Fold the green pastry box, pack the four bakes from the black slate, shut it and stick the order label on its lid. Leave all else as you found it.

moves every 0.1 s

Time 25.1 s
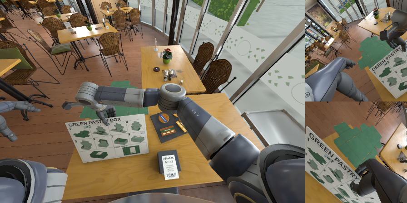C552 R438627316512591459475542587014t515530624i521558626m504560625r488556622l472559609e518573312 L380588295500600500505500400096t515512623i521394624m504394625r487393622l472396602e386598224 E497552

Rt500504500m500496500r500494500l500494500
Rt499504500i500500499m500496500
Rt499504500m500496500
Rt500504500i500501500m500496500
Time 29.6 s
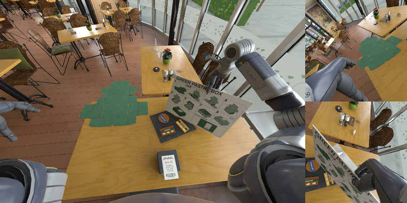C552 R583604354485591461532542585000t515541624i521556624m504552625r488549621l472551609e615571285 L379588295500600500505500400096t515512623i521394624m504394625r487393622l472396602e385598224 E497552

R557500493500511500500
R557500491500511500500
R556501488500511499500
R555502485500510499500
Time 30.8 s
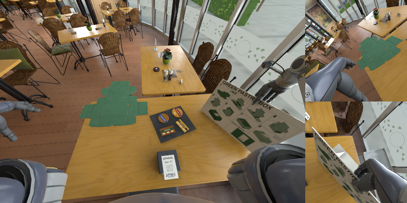C552 R643611340470590470564543564000t515541624i521556625m504552625r488549621l472551609e623571264 L379588295500600500505500400096t515512623i521394624m504394625r487393622l472396602e385598224 E497552

R501517499
R500518499
R500518499
R499518499
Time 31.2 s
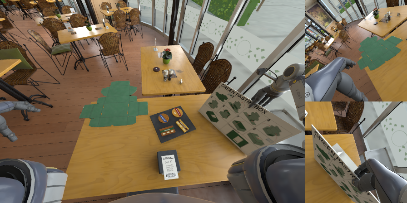C552 R645621340470590470564543564000t515541624i521556625m503552625r488549621l472551609e623575263 L379588295500600500505500400096t515512623i521394624m504394625r487393622l472396602e385598224 E497552

R499517499
R499516498
R499510498
R499503499501501500500
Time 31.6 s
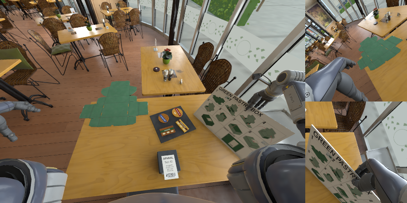C552 R644627340470590469563543564000t514541624i521555624m503552625r488551621l472551609e622578263 L379588295500600500505500400096t515512623i521394624m504394625r487393622l472396602e385598224 E497552

hold
hold
Rt498515493r500497499
hold
R498499499
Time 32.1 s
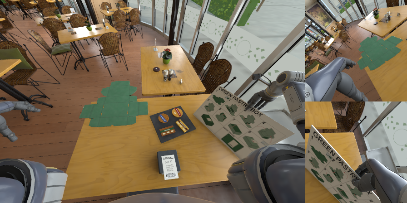C552 R644627340470591470564542564000t514541624i521555624m503552625r487550621l472551609e622579263 L379588295500600500505500400096t515512623i521394624m504394625r487393622l472396602e385598224 E497552

hold
hold
R499499499
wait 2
Rt498515494r501496498
Rt499511496i500494498m501494497r501497499
Rt499504499i500498499m500498499r500499500
Rt500499500i500501500m500501500r500501500l500501500
Rt500498500i500502500m500502500r500503500l500503500
Rt500497500i500503500m500503500r500504500l500504500
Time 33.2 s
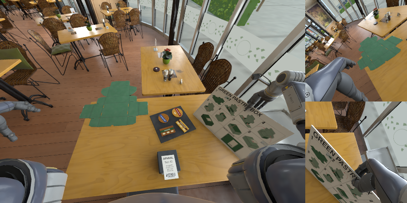C552 R644627340470591470564542564001t515539624i521557625m503554626r487551622l472552609e622579263 L379588295500600500505500400096t515512623i521394624m504394625r487393622l472396602e385598224 E497552

Rt500496500i500504500m500504500r500505500l500505500
Rt500488500i500514500m500512499r500514500l500515500
Rt500487500m500515499
Ri500507501m500511500r500510500
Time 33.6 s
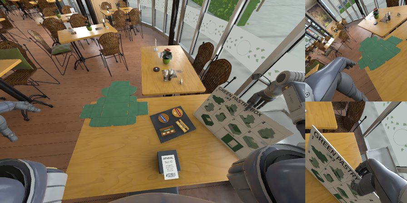C552 R644627340470591470564542564024t514529624i521569625m503565625r487564621l472566609e622579263 L379588295500600500505500400096t515512623i521394624m504394625r487393622l472396602e385598224 E497552

R500500499r500507500l501506500
Rr500504500
hold
R500498499t500496501i500503500m501503500r500504500l500505500 L501500500
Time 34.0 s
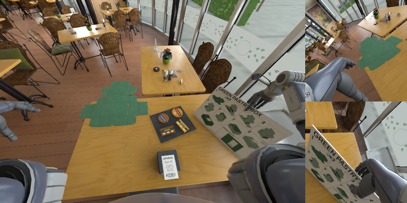C552 R644627340470591470564542564031t515524624i521570626m503570625r487570622l473572609e622579263 L379588295500600500505500400096t515512623i521394624m504394625r487393622l472396602e385598224 E497552

R504489502t500492501i500508500m501508500r500508500l500509500 L505503505500501500500
R509479505e500490512 L512507511500503500500
R512472508m500504500 L520511519500505500500
R511468509500499499500 L526514525500506500500
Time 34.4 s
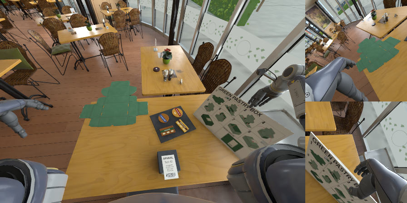C551 R647620342470591471564542564046t514517625i521578626m504578625r487578622l473580610e622574267 L384591300500600499501499400096t515512623i521394624m504394625r487393622l472396602e385600228 E497552

R502461510501497499500t501491500i500508500m500509500r500509500l500508500 L530517529500507500500
R488458509502495499500t501486500i500513500m500513500r500513500l500510499 L532518531501508500500
R465468502504491498500 L532518530501508500500e503507520
R445483496506488498500t500498500i500501500m500501500r500501500l500501500 L531517529501508500500
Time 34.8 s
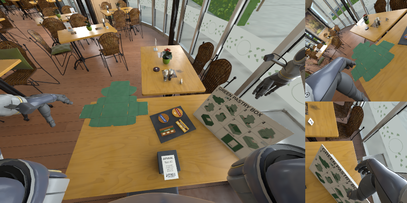C552 R641604346474592471559539571070t515505625i521589626m504589625r487590622l473590609e623567268 L398599314500600499489499401096t515512623i521394624m504394625r487393622l472396602e386604237 E497552

R436495495506488498500t500494500i500505500m500506500r500506500l500506498 L531517530501508500500
R433502497505488499500t500486499i500513499m500514500r500511500l499512495e499518491 L532518532500508500500
R433510500506487499500t500484498i500514499m500517500r500514500l500510495e496522497 L533519533500508500500
R434515502507485498500i500509499l500508496e495523499 L533519532501508500500
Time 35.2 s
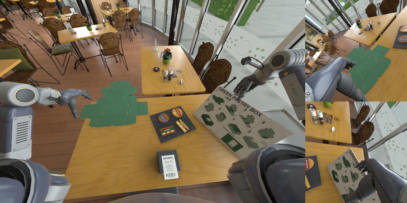C551 R613604346483596476545529584095t515492624i521601625m504602626r487600622l472600605e623575263 L413607329500600499477499403096t515512623i521394624m504394625r487393622l472396602e388605248 E497552

R435518503507485498500i500505499r500507500l500505497e493522505 L533518532501508500500
R435519503506486499500e492520510 L533517531501507499500
R436520503506487499500t500499500e490517514 L533517531501507499500
R437521503506487498500e489516517 L532518532501508500500
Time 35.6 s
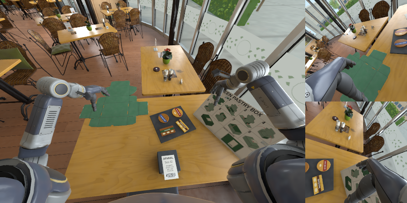C552 R585613348491598483526519595096t515488623i521606624m504606626r487607622l472602603e620583266 L428615343500600499465499406096t515512623i521394624m504394625r487393622l472396602e392606260 E497552

R436520503506487498500e487515521 L532518532501508500500
R436520504506488499500e485514524 L533518532501508500500
R437520504506488499500e483513526 L532517532501508500500
R438520503506487498500e480512528 L531517531501507500500
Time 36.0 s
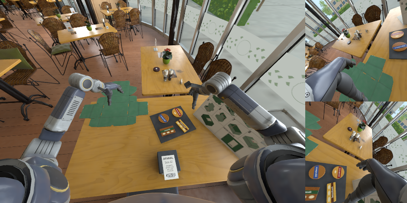C552 R557622350497599491508510599096t515488623i521606624m504606626r487607622l473602603e613589277 L443624358500600499453499411096t515512623i521394624m504394625r487393622l472396602e397604274 E497552

R441518502506488498500e479511527 L527515527501506500500
R446516502506489499500e478509525 L522512522501506500500
R459513501505491499500e482507519 L516508516501504499500
R473509500503494500500e487504513 L512506512501503499500
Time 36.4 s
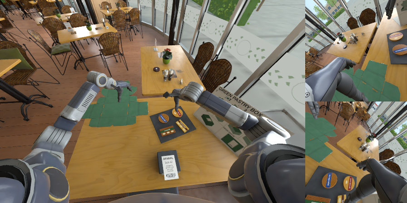C552 R534630351501600499491502600096t515488623i521606624m504606626r487607622l473602603e604593287 L454630368500600499446499416096t515512623i521394624m504394625r487393622l472396602e403602283 E497552

R486504500e492503507 L507503506
R496500500501500500500
hold
hold
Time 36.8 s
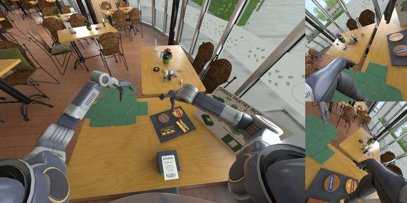C552 R530631352500600500489500599096t515488623i521606624m504606626r487607622l473602603e602594289 L455631370500600500445500417096t515512623i521394624m504394625r487393622l472396602e404602284 E497552

hold
hold
R501500499 L500499499
R502500499 L500498498
hold
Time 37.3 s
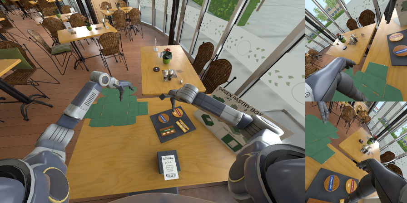C552 R531631352500600500489500599096t515488623i521606624m504606626r487607622l473602603e602594289 L455631370500600500445500417096t515512623i521394624m504394625r487393622l472396602e404602284 E497552

hold
hold
R500501499 L500501499
R500506499e499507501 L500507499e500506501
R500514499e499515501 L500514499e500514501
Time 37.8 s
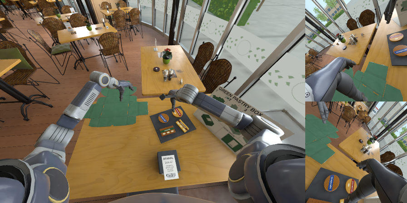C552 R531632352500600500489500599096t515488623i521606624m504606626r487607622l473602603e602594289 L455631370500600500445500417096t515512623i521394624m504394625r487393622l472396602e404602284 E497552

R500520499e499520501 L500520499e501520501
R500525499e499522500 L500525499e502522500
R500524499e499522499 L500524499e501522500
R500520499e499520501 L500520499e501520501
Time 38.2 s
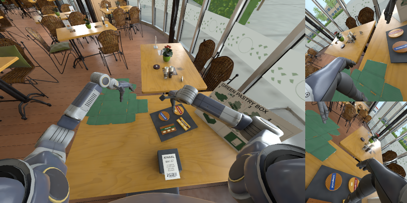C552 R531633352500600500489500599096t515488623i521606624m504606626r487607622l473602603e602595288 L455632370500600500445500417096t515512623i521394624m504394625r487393622l472396602e404603284 E497552

R500518499e500519501 L500518499e500519501
R500518499e499519501 L500518498e500519501
R500519499e499520501 L500519499e501519501
R500519499e499520501 L500519499e501519501
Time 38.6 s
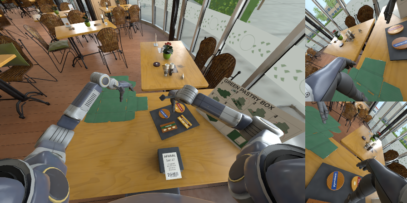C552 R531633352500600500489500599096t515488623i521606624m504606626r487607622l473602603e602595288 L455632370500600500445500417096t515512623i521394624m504394625r487393622l472396602e404603284 E497552

R500516499e500518502 L500516499e500518502
R500509499e500513503 L500508499e499513503
hold
hold
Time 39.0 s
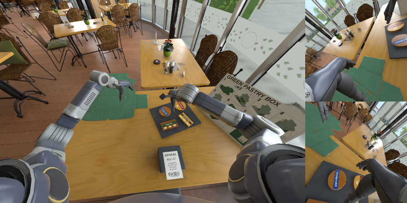C552 R531631352500600500489500599096t515488623i521606624m504606626r487607622l473602603e602594289 L455630370500600500445500417096t515512623i521394624m504394625r487393622l472396602e403602284 E497552

R500499498
hold
L500501499
B501503504
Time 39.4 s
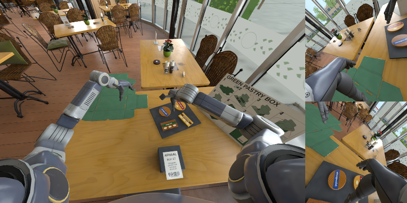C552 R531631352500600500489500599096t515488623i521606624m504606626r487607622l473602603e602594289 L455630370500600500445500417096t515512623i521394624m504394625r487393622l472396602e403602285 E497552

B505513517
B510527535
L494501500 B514539550
B516546559
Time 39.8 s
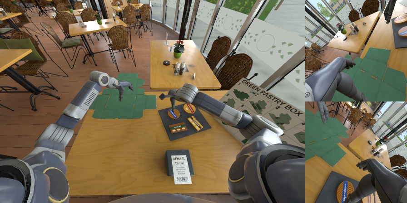C552 R529631352500600500489500599096t515488623i521606624m504606626r487607622l473602603e600594290 L454630370499600500445500417096t515512623i521394624m504394625r487393622l472396602e401602285 E497552

B516549561
B515545558
B513537548
B509525533
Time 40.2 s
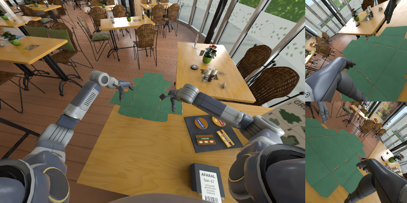C552 R531631351501600500489500599096t515488623i521606624m504606626r487607622l473602603e604594288 L456631370501600500445500417096t515512623i521394624m504394625r487393622l472396602e405602284 E497552

B504512516
hold
hold
hold
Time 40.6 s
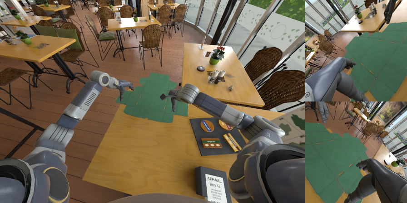C552 R531631352501600500489500599096t515488623i521606624m504606626r487607622l473602603e603594288 L456630370500600500445500417096t515512623i521394624m504394625r487393622l472396602e404602284 E497552

hold
hold
hold
hold
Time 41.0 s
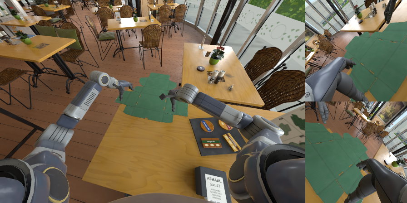C552 R531631352501600500489500599096t515488623i521606624m504606626r487607622l473602603e603594289 L455631370500600500445500417096t515512623i521394624m504394625r487393622l472396602e404602284 E497552

hold
hold
hold
Li499500500m500504500
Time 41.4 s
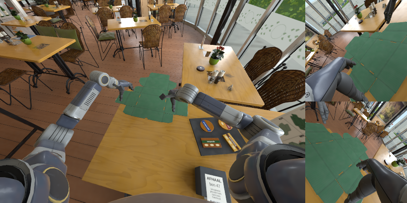C552 R531631352500600500489500599096t515488623i521606624m504606626r487607622l473602603e602594289 L455630370500600500445500417096t515512623i521394624m504394625r487393622l472396602e403602284 E497552

Li498500500m500524497r500516501l500505502
Li496500500m501550480r500544493l502529507
Li495500500m502554456r502562465l506558491
Lm502533457r503547448l507558463
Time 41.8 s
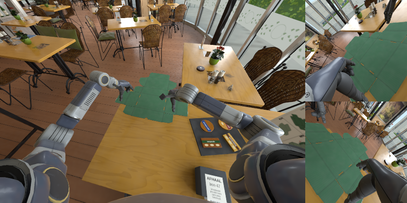C552 R531631352500600500489500599096t515488623i521606624m504606626r487607622l473602603e602594289 L455630370500600500445500417078t515512623i517394624m505445603r488441611l474430608e403602284 E497552

Lm501511475r502518458l505531455
Lm500502493r501503482l501506468
Lm500501495
Lr500500498
